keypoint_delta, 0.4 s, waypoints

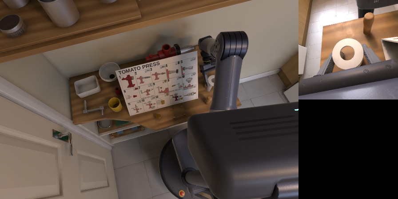R 314 908 506, 27 71 -65, -92 0 -39, 71. Base. Camera 974, -6 91 40, 100 7 0

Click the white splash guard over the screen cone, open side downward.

R501479500491500496508500503 B500500500
